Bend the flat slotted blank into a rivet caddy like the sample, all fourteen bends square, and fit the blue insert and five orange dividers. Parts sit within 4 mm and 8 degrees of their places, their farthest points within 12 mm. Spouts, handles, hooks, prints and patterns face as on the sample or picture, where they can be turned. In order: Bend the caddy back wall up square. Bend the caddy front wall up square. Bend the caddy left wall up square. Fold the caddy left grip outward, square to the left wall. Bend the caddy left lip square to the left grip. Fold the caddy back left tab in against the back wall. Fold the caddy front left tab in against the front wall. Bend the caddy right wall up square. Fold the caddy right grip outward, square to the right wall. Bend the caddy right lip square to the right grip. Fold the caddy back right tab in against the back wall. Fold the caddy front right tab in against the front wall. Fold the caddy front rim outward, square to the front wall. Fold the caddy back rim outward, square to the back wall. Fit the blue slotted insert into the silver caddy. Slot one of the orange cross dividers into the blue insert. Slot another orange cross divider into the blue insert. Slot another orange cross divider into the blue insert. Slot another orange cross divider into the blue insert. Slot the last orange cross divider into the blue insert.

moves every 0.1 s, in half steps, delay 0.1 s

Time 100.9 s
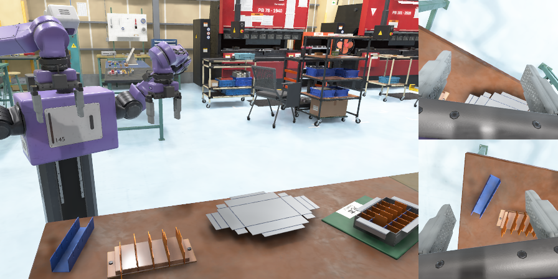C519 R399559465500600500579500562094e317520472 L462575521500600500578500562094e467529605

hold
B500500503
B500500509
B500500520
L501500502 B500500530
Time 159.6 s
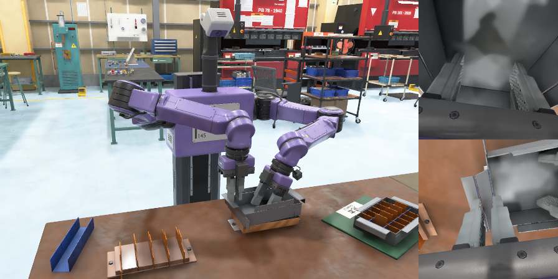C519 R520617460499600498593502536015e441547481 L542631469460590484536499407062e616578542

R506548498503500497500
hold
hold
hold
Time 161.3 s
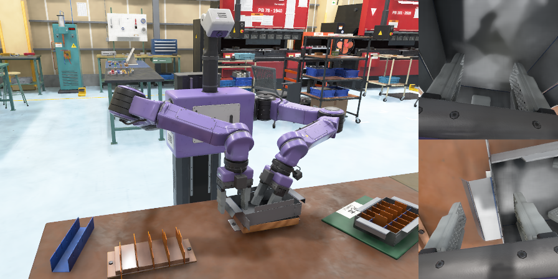C519 R520626460498600499593502536065e442551479 L542631469460590484536500407062e616578543

R501508496
hold
hold
R504506499500500500483
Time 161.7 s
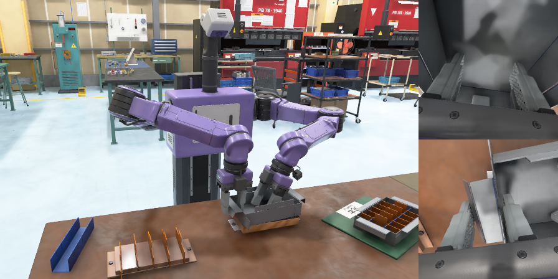C519 R519627460497600498593503536040e442551479 L542631469460590484536500407062e616578543

hold
hold
hold
hold
R501504496501500502495
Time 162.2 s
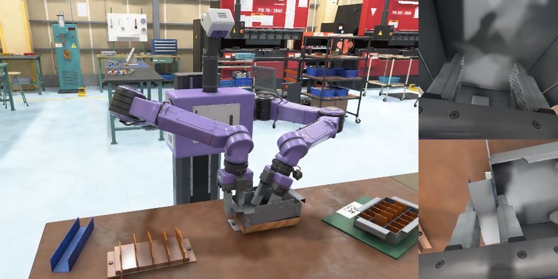C519 R520627460498600498593502536026e442551479 L542631469460590484536500407062e616578543

hold
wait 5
R499506496
hold
hold
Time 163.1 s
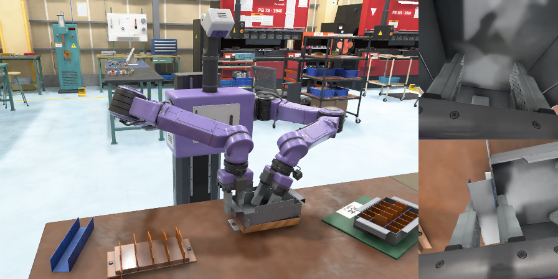C519 R520627460498600499593502536026e442551479 L542631469460590484536500407062e616578543

R499506496501500502513
hold
R501504496
hold
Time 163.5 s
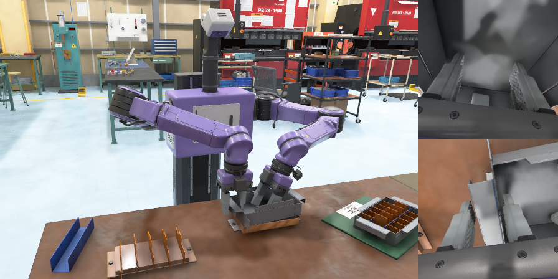C519 R519628460498600499593503536039e442552479 L542631469460590484536500407062e616578543

R502498495
R502478495501500497500e492496503
R502456495e485490505
R504446488502500495500
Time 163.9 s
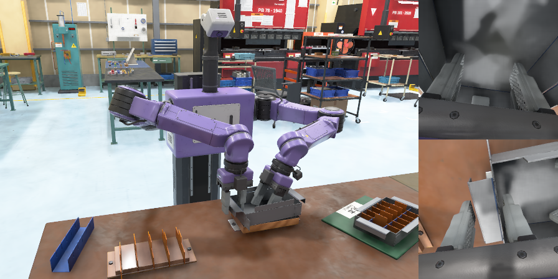C519 R519624460499600499593502536039e441551480 L542631469460590484536500407062e616578543

R508454476504500492500
R515474452507500489500
R522492430507500485461
R525502412508500482500
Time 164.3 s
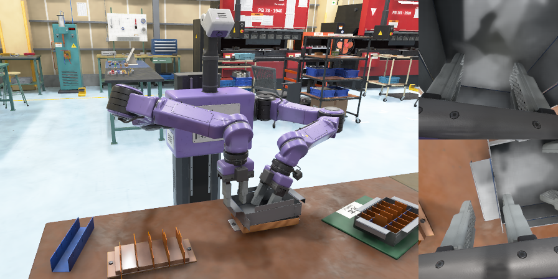C519 R521618454504600501593495536037e441551480 L542631469460590484536500407062e616578543

R527510405508500480500e520544484
R525524416506500483500e520548484
R518542434503500486500
R513558459
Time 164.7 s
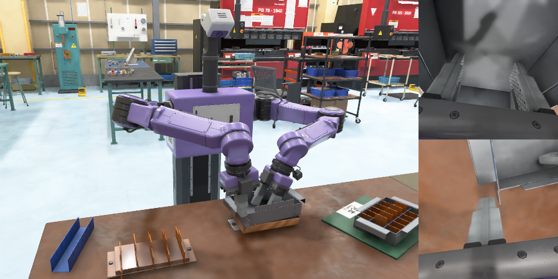C519 R525620441514599506592485536000e444558477 L542631469460590484536500407062e616578543

R510566479501500496500
R516552496
R525532506
R534512511
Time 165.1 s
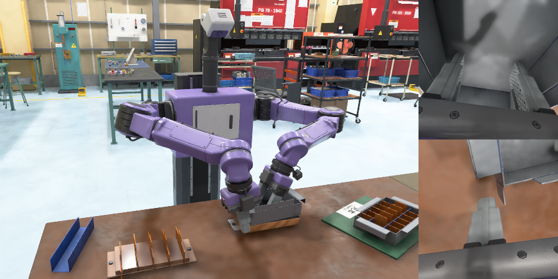C519 R527629439516599506592483536000e446562476 L542631469460590484536500407062e616578543

R536506517
R536504523e517504500
R537504531e515500501
R531504533e509498501
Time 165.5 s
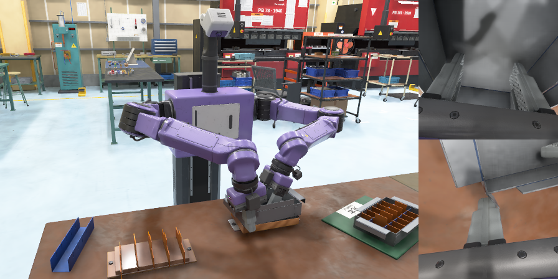C519 R531629442515599505592484536000e449562476 L542631469460590484536500407062e616578543

R524504532e503496501
R515504529
R506504523
R505504519
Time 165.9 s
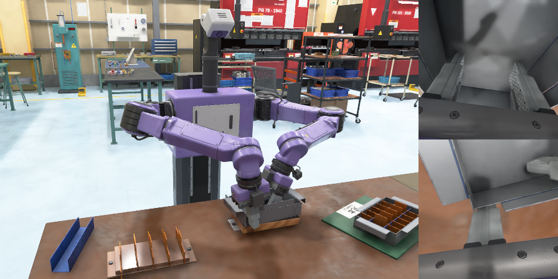C519 R534629446516599505592484536000e449561476 L542631469460590484536500407062e616578543

hold
hold
hold
R513504500
R514500491
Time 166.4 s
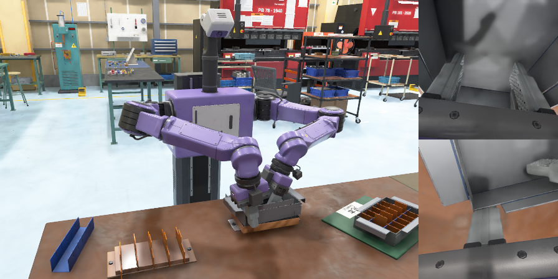C519 R533629447516599505592483536000e449561476 L542631470460591485535500406062e616578543

R507476485
R489452476502502499500
R477434478e479474506
R471436491e472474506
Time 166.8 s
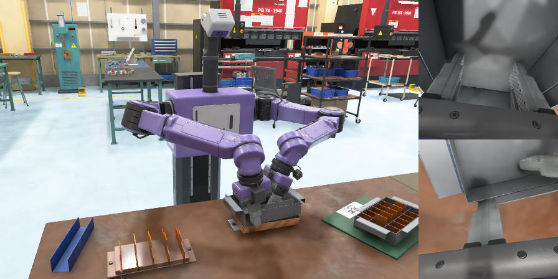C519 R534625445516599505592483536000e450560477 L542631469460590485535500406062e616578543

R469454514e462476505
R465478538e450476508
R454494568e434476511
R444502591e419478517
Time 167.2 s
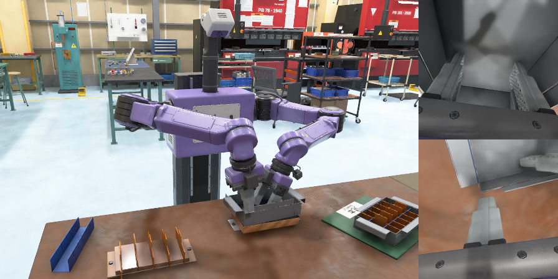C519 R528616449517598505592482535000e441554478 L542631469460590485535500406062e616578543

R436504606e410482522
R435504613e411484526
R437506608e420488527
R444510597e432494525
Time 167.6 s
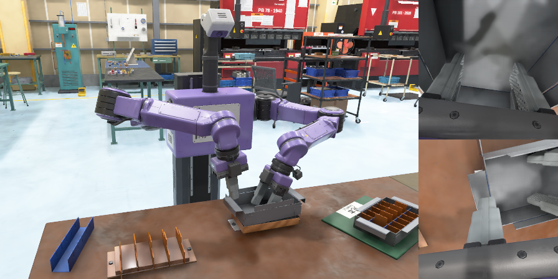C519 R518616467517598505592482535000e425551482 L542631469460590485535500406062e616578543

R457530575
R468552552
R482572528
R493576511
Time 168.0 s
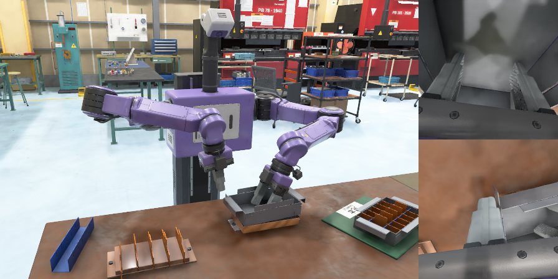C519 R511619479517598505592482535000e419552485 L542631469460590485535500406062e616578543

R512556504e516520486
R525532506e529510485
R536512504e536502487
R539506503e538496488
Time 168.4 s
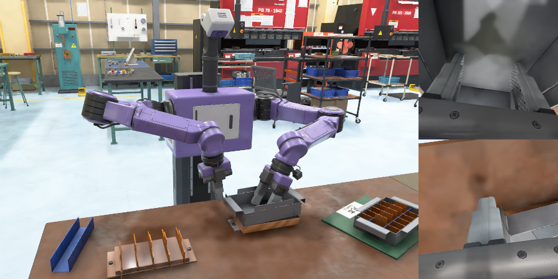C519 R512629482516598506592483535000e422555482 L542631469460590485535500406062e616578543

R544504497e543496489
R548504491e545498488
R546504485
R539504486
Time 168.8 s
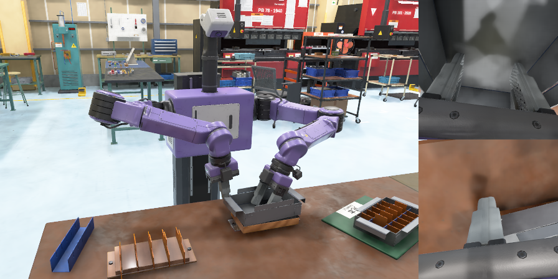C519 R517629482516599505592484535000e427554481 L542631469460591485535500406062e616578543

R529502481
R520502478
R514502480
hold
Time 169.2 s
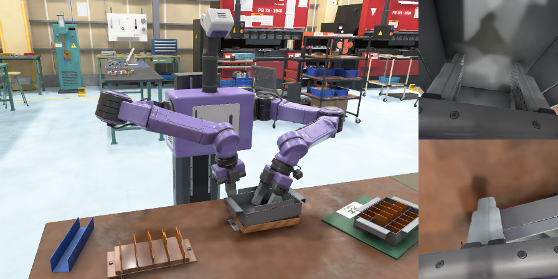C519 R521629481515599506592483535000e432554480 L542631469460590485536500407062e616578543

hold
hold
R506502498499498498500
R502498506
R496478508
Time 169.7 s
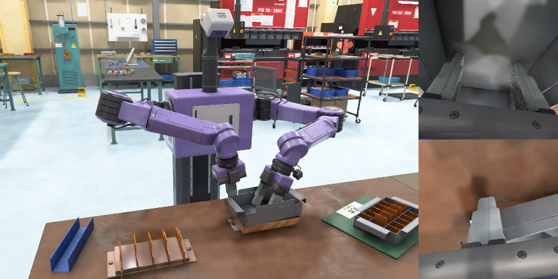C519 R521629480516599506592483535000e432554480 L542631469461591484537500407062e616578543

R486454503500498500500e479482512
R480434497e471480515
R479428490502498499500
R493438488505500490500
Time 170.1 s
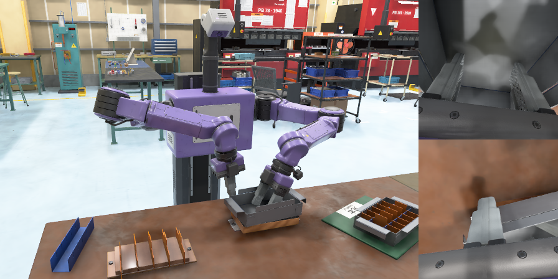C519 R520623481516598505592483536000e429552481 L542631469460590484537500407062e616578543

R506454483508500480500
R520470480511500471500
R530480476512498464500
R536486476515498458500
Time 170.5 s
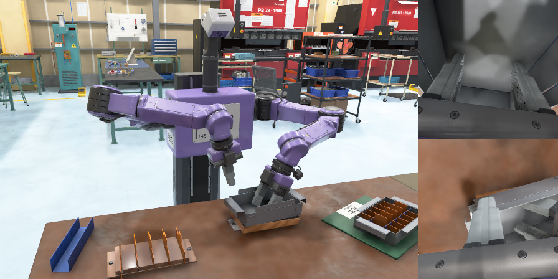C519 R520613480525596509589473536000e423552483 L542631469460590484536500407062e616578543

R538486476514498457500e467552497
R537490478514500457500e467558497
R535494479513500459500e471556498
R539508484511500466500e492542495
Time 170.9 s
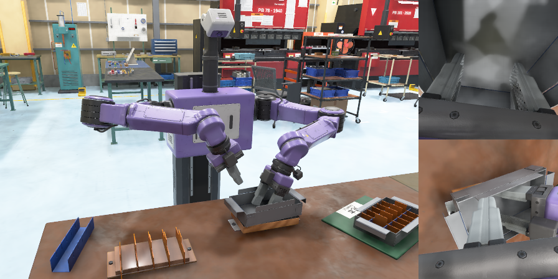C519 R527610476550585517578447533000e416562483 L542631469460590484536500407062e616578543

R545522490509500478500e513528489
R549538499504500488500e524524485
R543544506e532518484
R526536514
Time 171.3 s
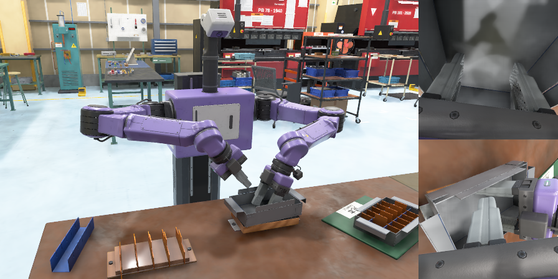C519 R533613475560577521571437531000e418566481 L542631469460590484536500407062e616578543

R507520519
R494508524
R488506526
R488512530
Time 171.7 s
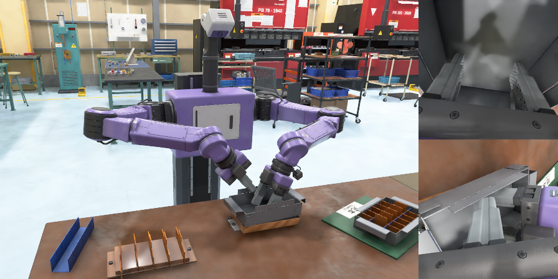C519 R536617478561577520570436531000e420567480 L542631469460590484536500407062e616578543

R489522529
R490532525
R494536519
R497518510
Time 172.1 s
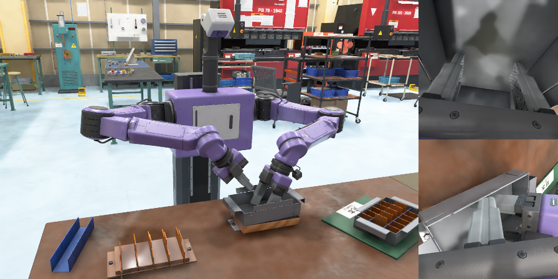C519 R534618482562576518570435531000e417567481 L541631469460590485535500406062e616578543

R501496502
R500486500
R501488502
R500508500
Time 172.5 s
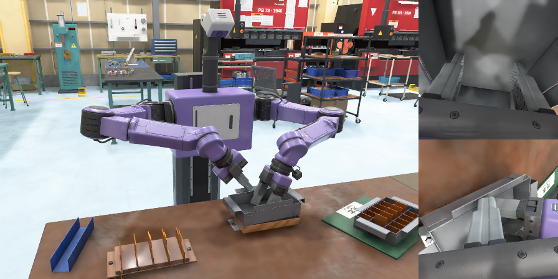C519 R534618483561576520570436531000e418566481 L541631469459590485535500406062e616578543

R501530496e503514497
R501544496e501524496
R501548496
R501546496
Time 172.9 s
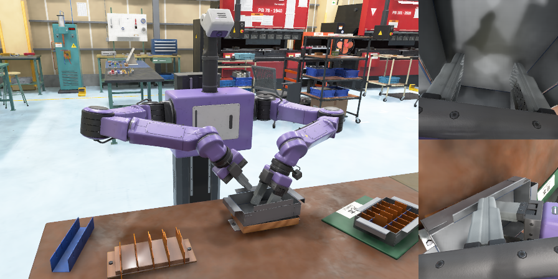C519 R534619483561576520570435531000e418567481 L541631469460590485535500406062e616578543

hold
hold
hold
hold
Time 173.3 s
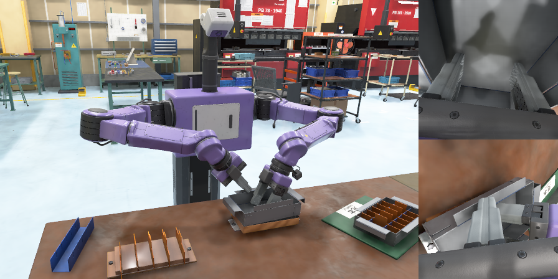C519 R534621484563575520569434531000e417568481 L541631469460590484535499406062e616578542

hold
R499512498502502506500
R496490499502504506500
R486470492
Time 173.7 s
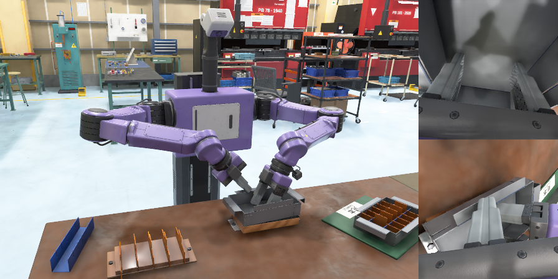C519 R534620484562576520570435530000e417568481 L541631469459590485535500406062e616578543

R480456480
R488456455503502501500
R504472435505500502500
R523486411510500505500e540508481
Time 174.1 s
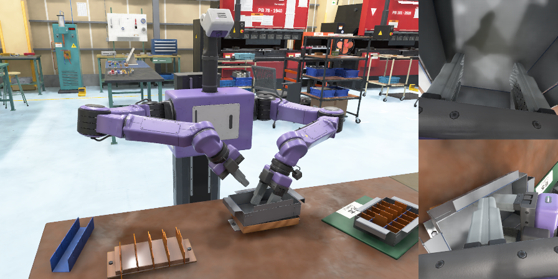C519 R531614480561576520571436529000e415565483 L541631469460590485535500406062e616578543

R534496396510500505500
R540504398512500504500
R539512414510500503500
R539526443508500504500
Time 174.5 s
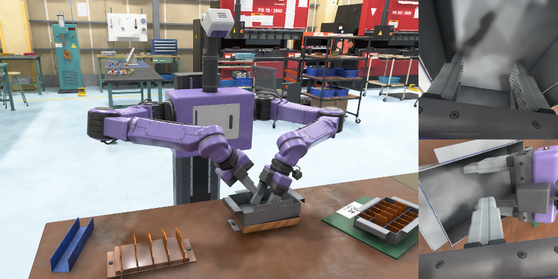C519 R537612463559576525572436525000e426567478 L541631469459590485535500406062e616578543

R541536466
R534534477
R525520474
R516508469e518514496
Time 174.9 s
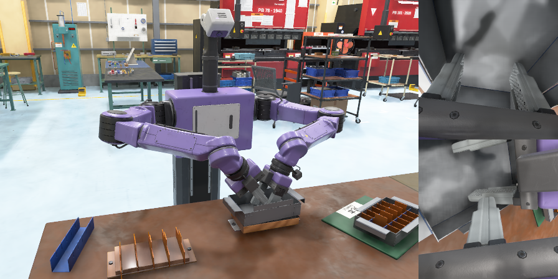C519 R543617459558577527573436524000e434568476 L541631469459590485535500406062e616578543

R512506468e516514496
R512514464e518516496
R512524462e516510498
R509532467e512514498
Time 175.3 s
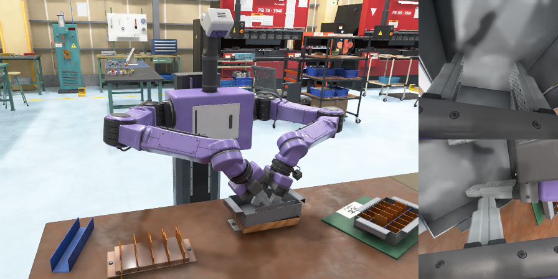C519 R544617456558576528573436524000e436570476 L542631469460590484536499407062e616578542

R507536472e508510499
R504518482e502504499
R502498487
R502486487
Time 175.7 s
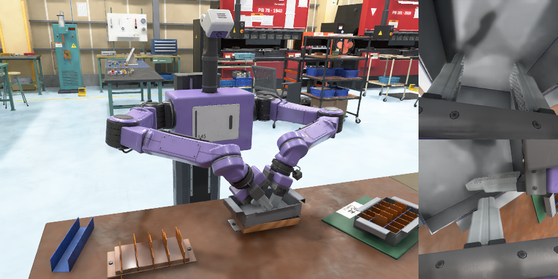C519 R545619454559576527573436524000e438571475 L542631469460590484536500407062e616578543

R503488486498502501500
R504508488
R502530495
R501544496
